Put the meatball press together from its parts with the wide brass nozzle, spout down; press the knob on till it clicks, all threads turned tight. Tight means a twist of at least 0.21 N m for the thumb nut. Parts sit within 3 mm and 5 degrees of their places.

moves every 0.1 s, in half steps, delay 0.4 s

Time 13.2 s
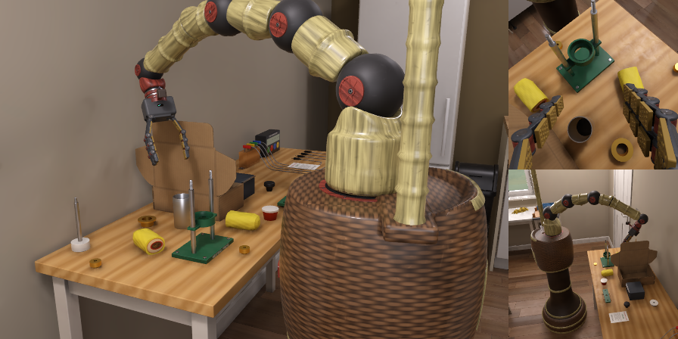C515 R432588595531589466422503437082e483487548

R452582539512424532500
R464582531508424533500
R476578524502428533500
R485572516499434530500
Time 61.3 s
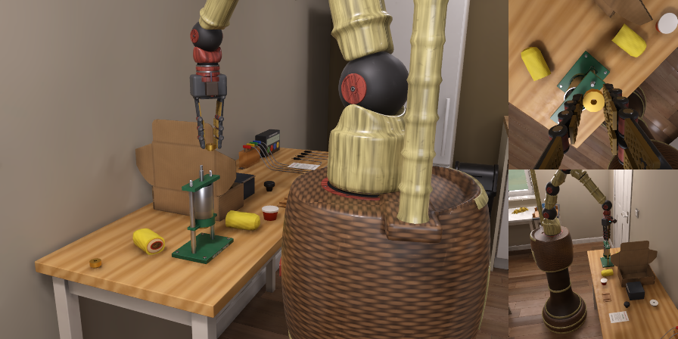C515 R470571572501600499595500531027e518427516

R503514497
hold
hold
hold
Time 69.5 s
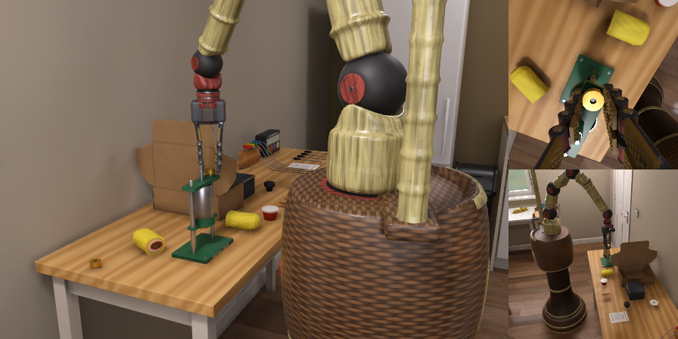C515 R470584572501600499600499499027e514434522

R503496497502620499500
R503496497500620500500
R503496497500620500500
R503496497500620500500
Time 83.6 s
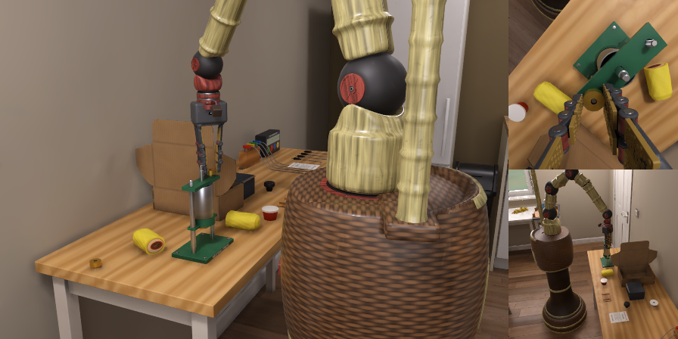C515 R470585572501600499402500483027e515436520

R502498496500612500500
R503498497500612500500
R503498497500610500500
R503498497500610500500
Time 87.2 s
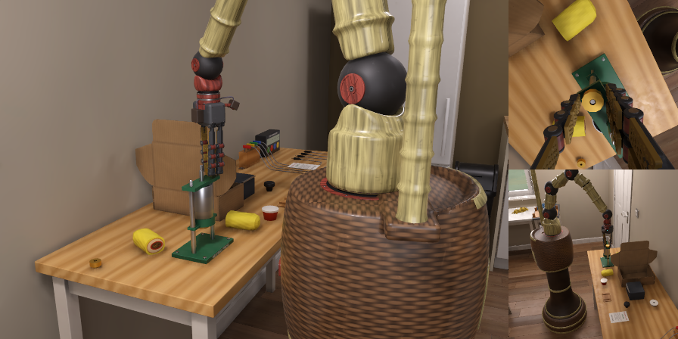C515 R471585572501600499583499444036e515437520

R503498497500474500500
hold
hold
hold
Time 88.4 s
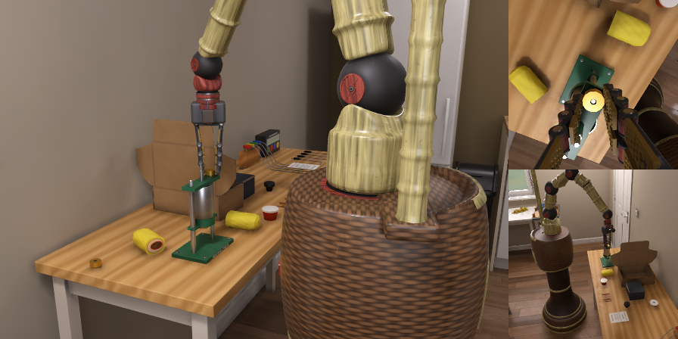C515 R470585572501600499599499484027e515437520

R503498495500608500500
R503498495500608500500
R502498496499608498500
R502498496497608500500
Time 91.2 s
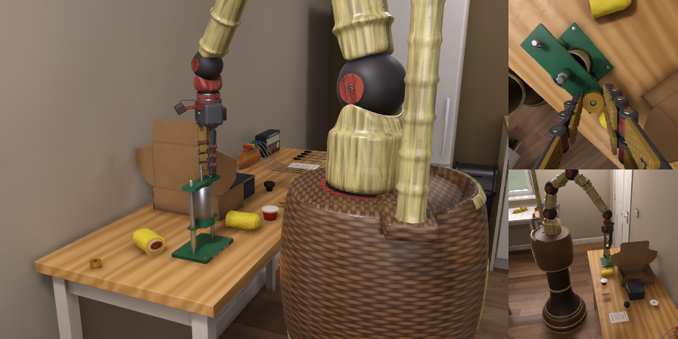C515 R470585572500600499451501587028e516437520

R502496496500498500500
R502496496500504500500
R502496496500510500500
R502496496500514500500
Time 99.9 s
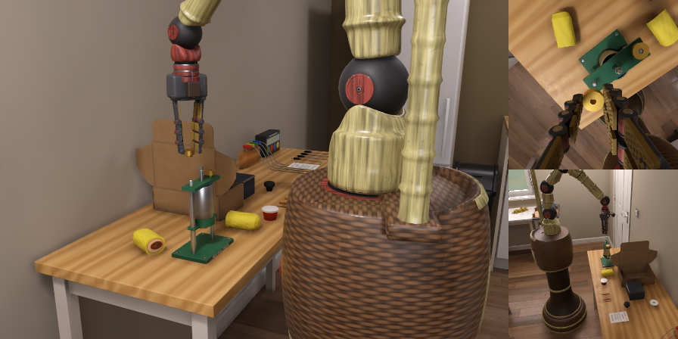C515 R459565549500600499584500554027e520426501

hold
R500498497
hold
hold
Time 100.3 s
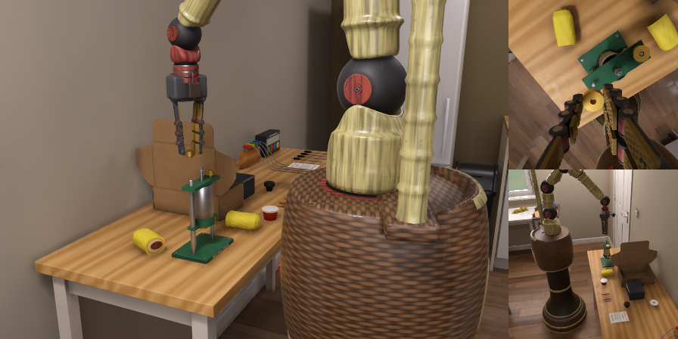C515 R460565549500600499584500555027e521426501

hold
hold
R503514497
R503532497
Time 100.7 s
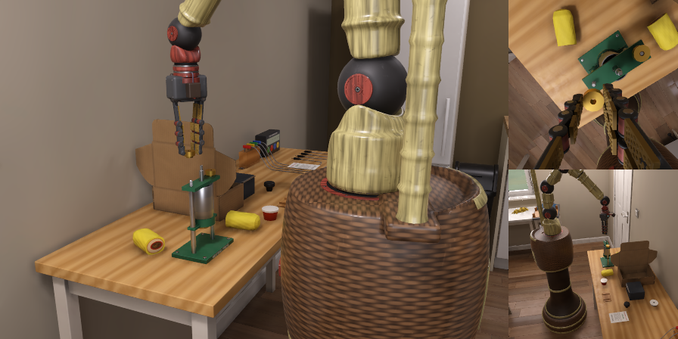C515 R459566549500600499584500555027e520426501

R503546497
R502548499500500500500
R503540497
R503528497
R504514499
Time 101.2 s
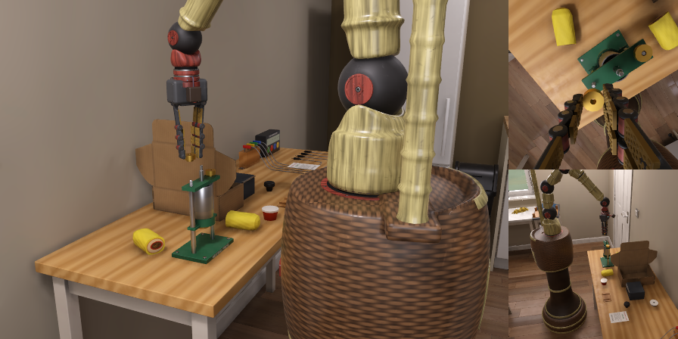C515 R459572549501600499584500555027e517428503

hold
R503496497
hold
hold
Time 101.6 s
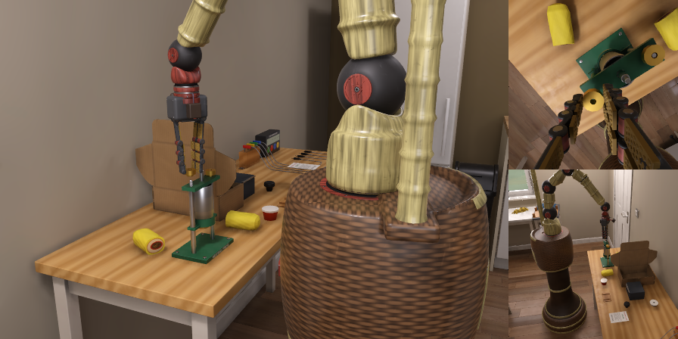C515 R460579549501600499584500555027e514432506

hold
R500502497
R502506499
R502510499
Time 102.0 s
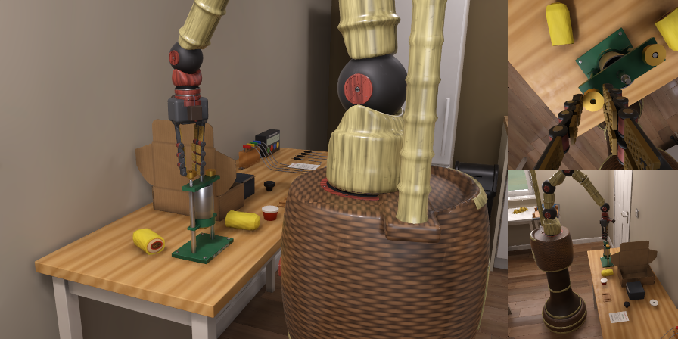C515 R460579549501600499584500555027e514432506

R502510499
R502512499
R502510499
hold
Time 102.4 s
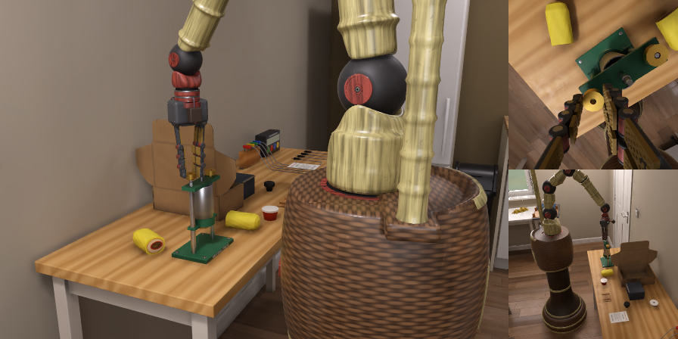C515 R460582549501600499584500555027e513432507

R500500497502500499500
hold
R502500499500500500500
hold
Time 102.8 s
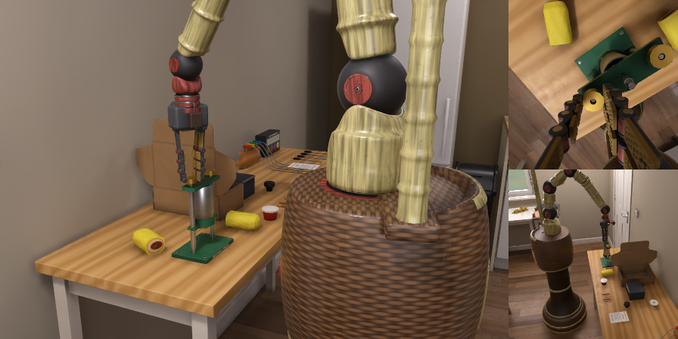C515 R460584549501600499584500555027e512434508

hold
R500500497500548500500
R500500497500598500500
R502500499500616500500
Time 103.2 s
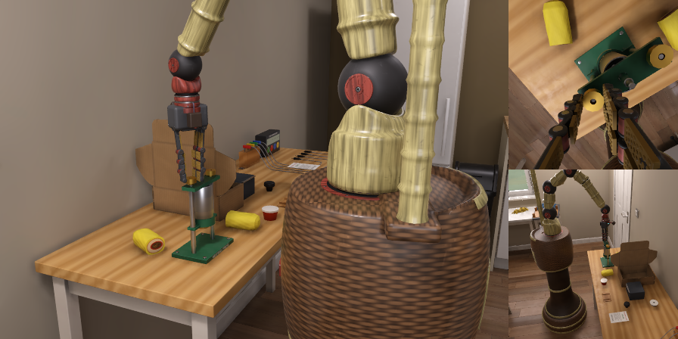C515 R460584549501600499584499555027e511434508

R502500499500618500500
R500500497502620499500
R500500497502620499500
R500500497500620500500
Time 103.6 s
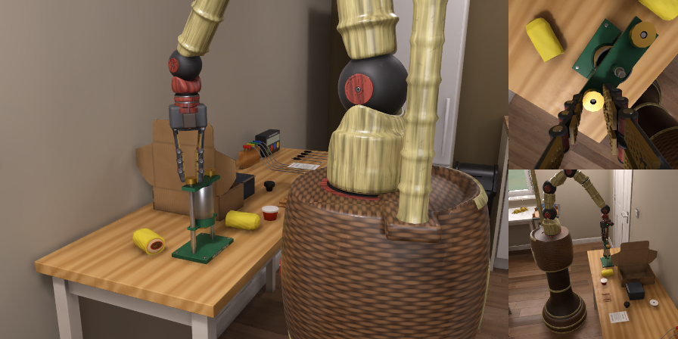C515 R460584549501600499600499491027e511434508

R502500499500618500500
R502500499501618502500
R502500499501620502500
R502500499500620500500
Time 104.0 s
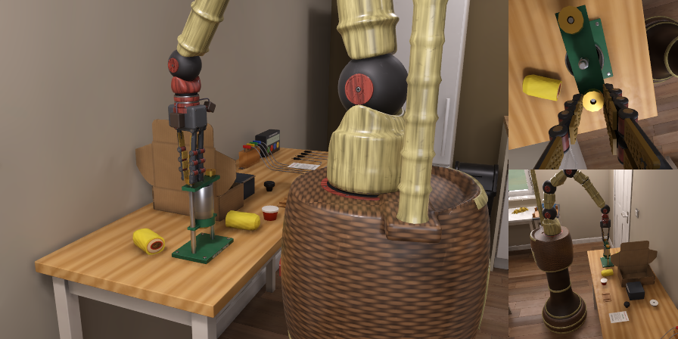C515 R460584549501600499565498424027e511434508

R502500499500620500500
R500500497502620499500
R500500497502620499500
R502500499501618502500
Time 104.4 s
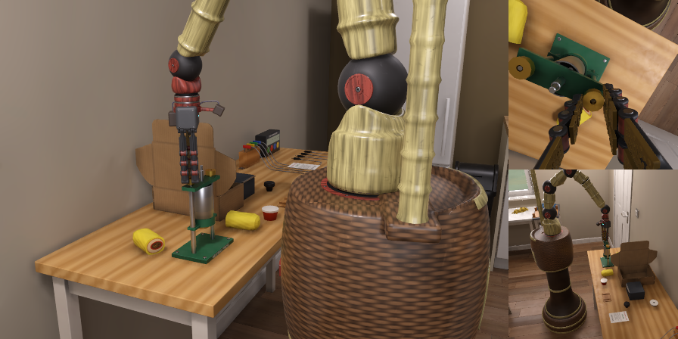C515 R460584549501600499483499401027e511434508

R502500499501618502500
R502500499503620500500
R502500499502620499500
R502500499500620500500
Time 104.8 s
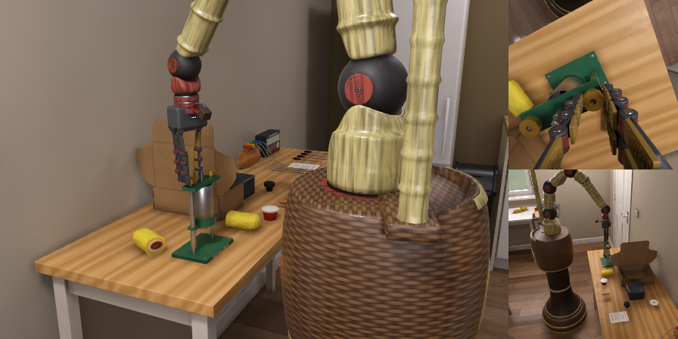C515 R460584549501600499413501450027e511434508

R502500499501620502500
R502500499502618499500
R500500497502618499500
R500500497501620502500
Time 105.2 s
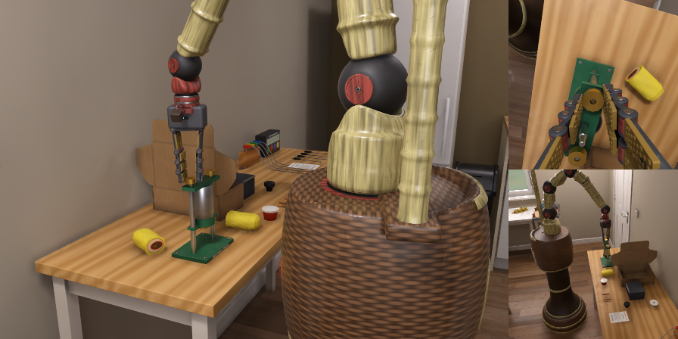C515 R460584549501600499411502545027e511434508

R502500499501620502510
R502500499500618500509
R502500499502610499500
R500500497503572500500
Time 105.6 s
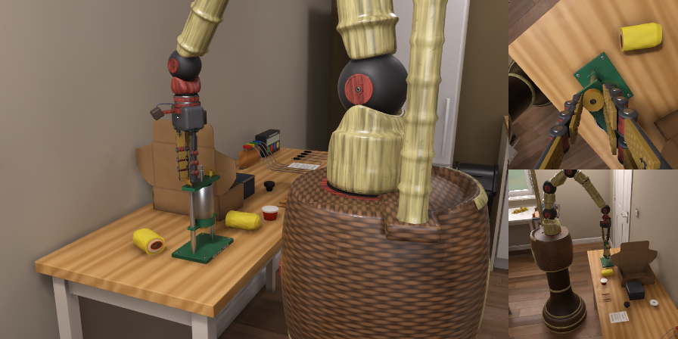C515 R460584549501600499478501598027e511434508

hold
hold
R506496498500492500500
R504496499500450500500
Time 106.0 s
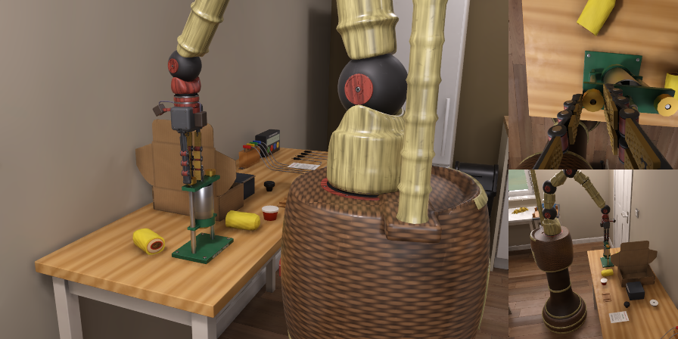C515 R459585549501600499541500591036e511434508

R502496499498404501500
R500496497498384501500
R503496497500380500500
R503496497500380500500
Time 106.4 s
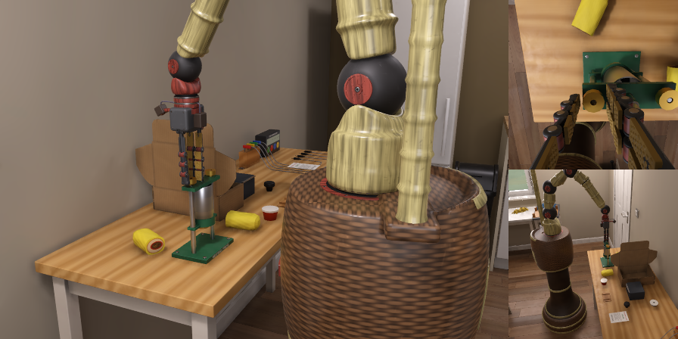C515 R460584549501600499527500596036e511434508

R503496497500380500500
R502496499500380500500
R502496499500380500500
R502496499500380500500
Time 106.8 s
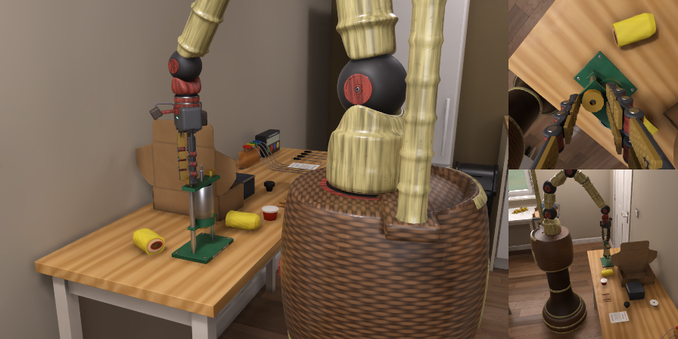C515 R460584549501600499443501582036e511434508

R503496497500378500500
R503496497500378500500
R502496499499380498500
R502496499499380498500
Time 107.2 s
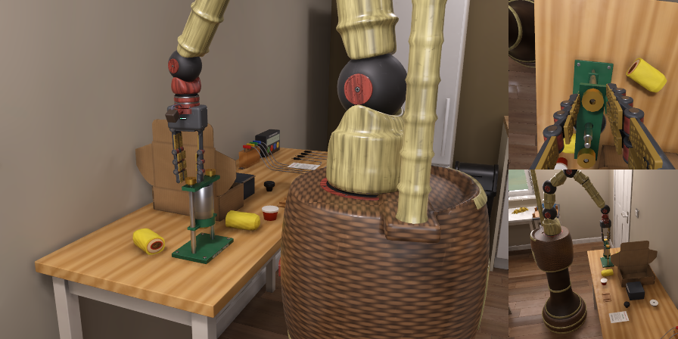C515 R459584549501600500400501495036e512434508

R500498497498380501500
R503498497498380501500
R503496497500380500500
R502496499500380500500
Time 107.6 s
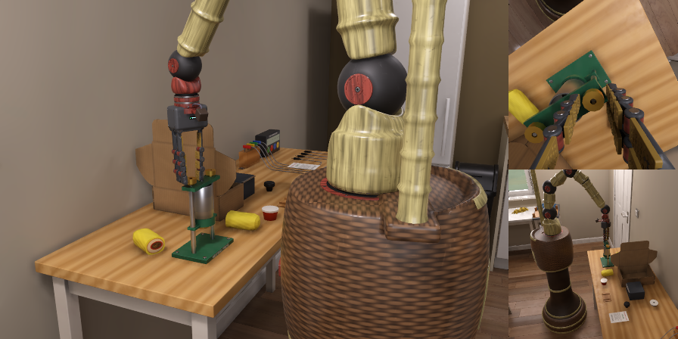C515 R459584549502600499442500418036e511434508

R502496499500380500500
R502496499500380500500
R502496496498378501500
R503496497498378501500
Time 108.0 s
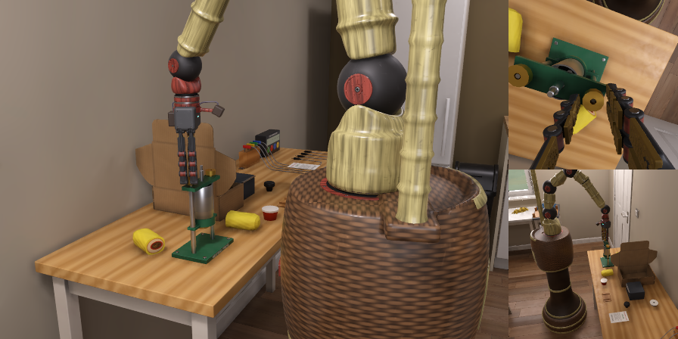C515 R460584549502600499528499404036e511434508

R502496499500380500486
R502496499500380500500
R500496497500388500500
R503496497498430501500
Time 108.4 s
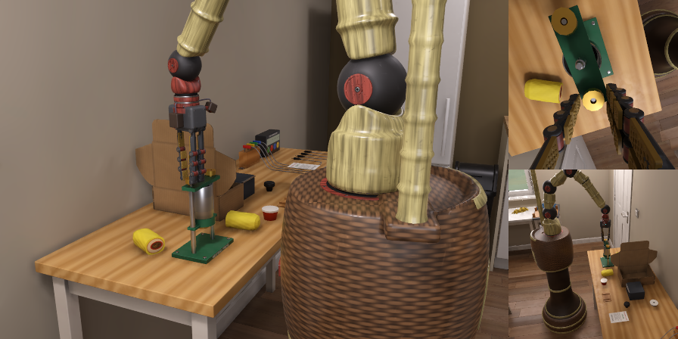C515 R460584549501600499588498452036e512434508

R503496497500474500500
hold
hold
hold
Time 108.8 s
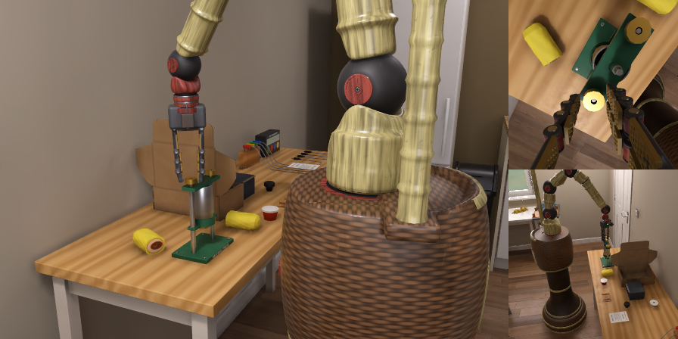C515 R459584549502600499597499525035e511434508

R502498499500502500493
R502498499500500500504
hold
hold
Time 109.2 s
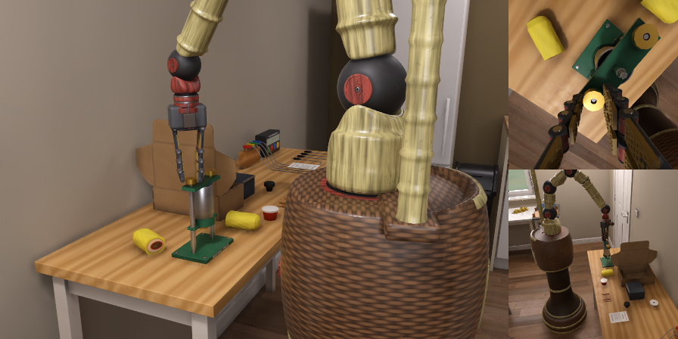C515 R459584549502600499596498527028e511434508

R503498497501550502500
R503498497501600502500
R502498499500620500500
R503498497500620500500
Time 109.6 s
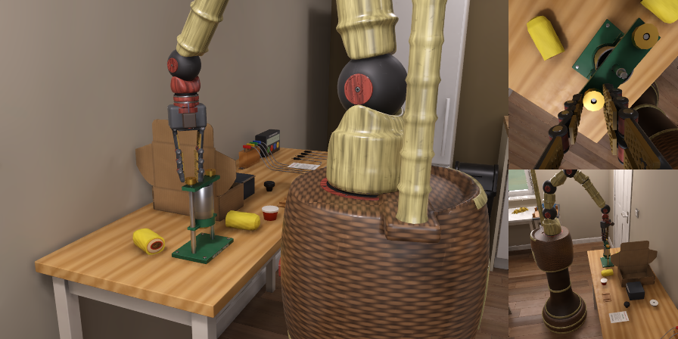C515 R459584549502600499597498523027e511434508

R503498497500620500500
R503498497500620500500
R503498497500622500500
R502498496500622500500
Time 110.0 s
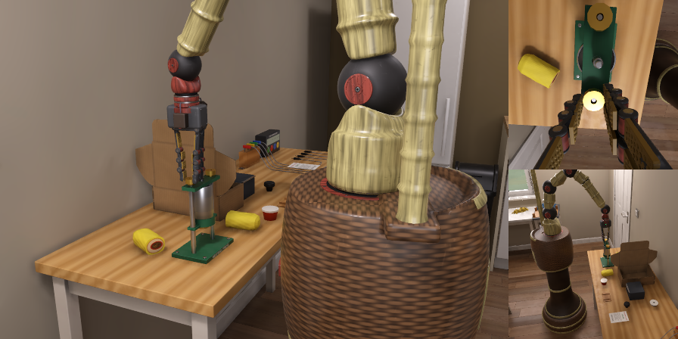C515 R459584549501600499586499448027e512434508

R502498496502620499500
R502498496502620499500
R502498496500620500500
R500498497501620502500
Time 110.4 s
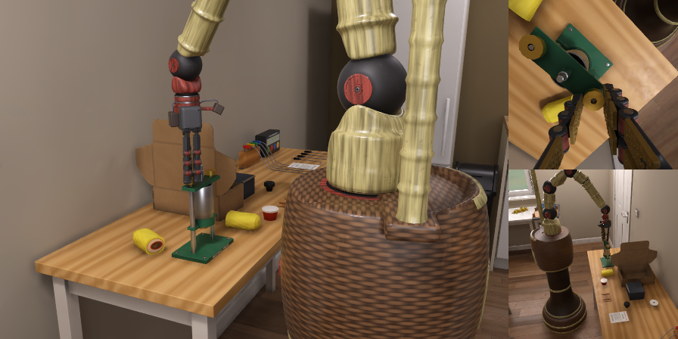C515 R460584549501600499512499401027e512434508

R500498497501620502500
R500498497500620500500
R500498497500622500500
R500498497501622502500
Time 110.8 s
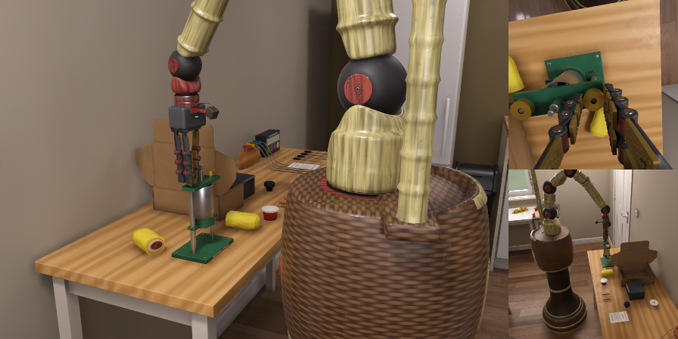C515 R460584549501600499423501436027e512434508

R500498497503620500500
R500498497502620499500
R499498498500620500500
R499498498501620502500
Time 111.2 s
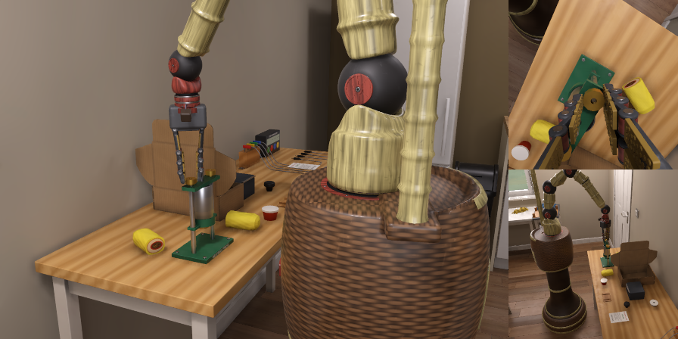C515 R460584549501600499401501510027e512434508

R499498498501622502500
R500498500501622502510
R500498500501620502509
R500498500503612500500
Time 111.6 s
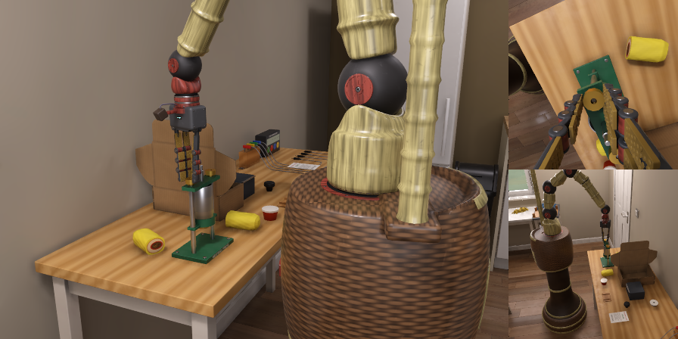C515 R460584549502600499446502584027e511434508

R502498499502570499500
R502498499500526500500
hold
R503496497501492502500
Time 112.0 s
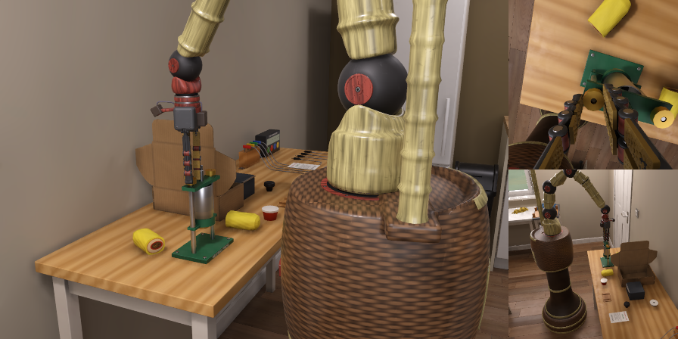C515 R460584549501600499530501595027e511434508

R503496497501450502500
R502496499500404500500
R502496499500382500500
R502496499500380500500
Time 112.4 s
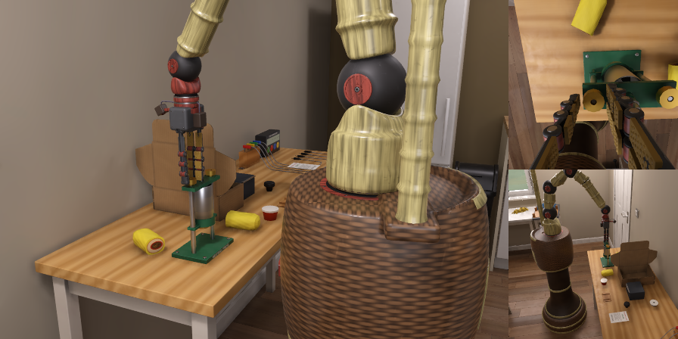C515 R459584549501600499539501592036e511434508

R503496497500380500500
R503496497498380501500
R502496499498380501500
R502496499500380500500
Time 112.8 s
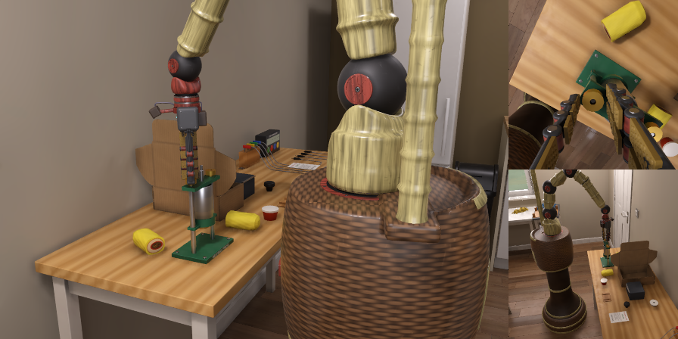C515 R459584549501600499462501592036e511434508

R502496499500380500500
R503498497500380500500
R503498497500380500500
R503496497500378500500
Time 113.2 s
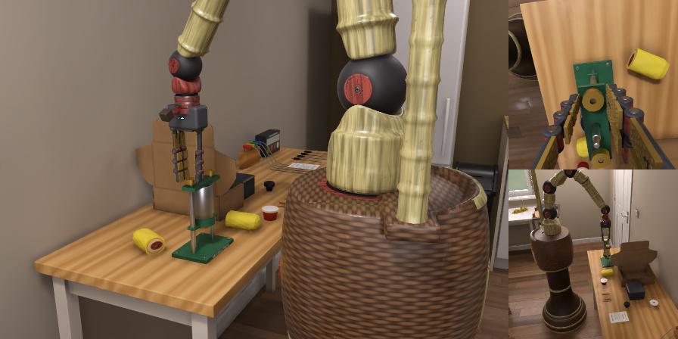C515 R459584549501600499401501517037e512434508

R502496499500378500500
R502496499500380500500
R500498497500380500500
R500498497500380500500
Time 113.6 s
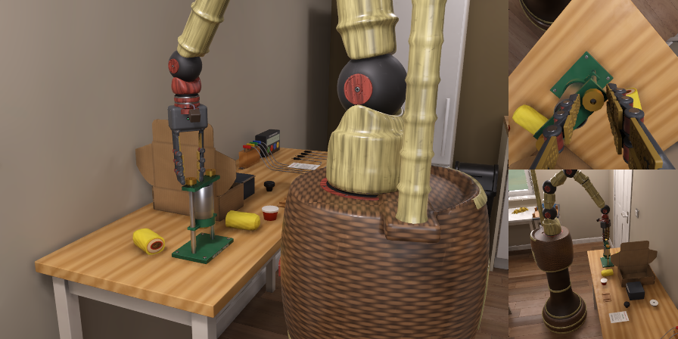C515 R460584549501600499426501433037e512434508

R503496497499380498500
R503496497499380498500
R502496499498380501500
R502498499498380501500
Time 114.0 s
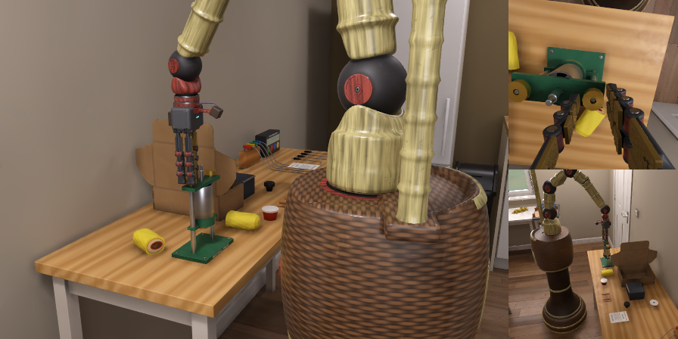C515 R459584549501600499506499400037e511434508

R502498499500380500500
R503498497500378500486
R503496497498378501500
R503496497498388501500
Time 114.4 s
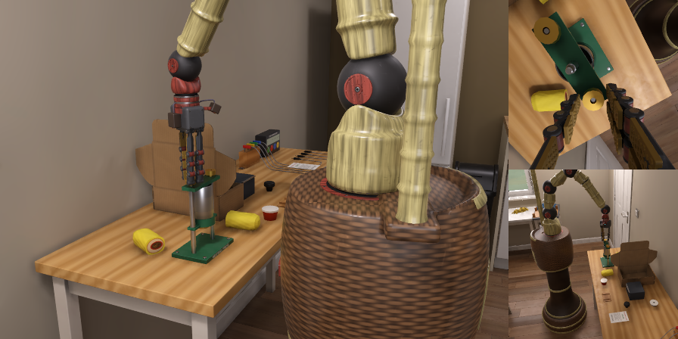C515 R459584549502600499582498442037e511434508

R502496499501430502500
hold
R502496496500496500500
hold
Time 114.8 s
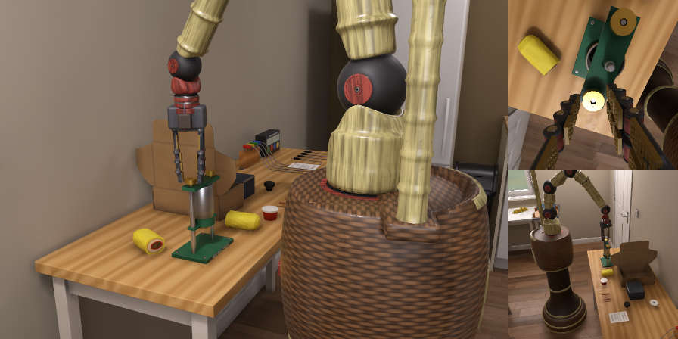C515 R460584549501600499598499522036e511434508

R503496497
hold
R503496497500500500494
hold
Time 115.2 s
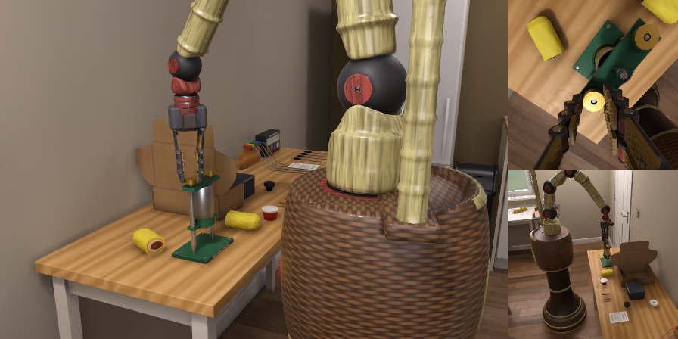C515 R459584549501600499596499527028e512434508

hold
R503496497500546500500
R503496497500594500500
R503496497500610500500
R502496496502610499500
R502496496502612499500
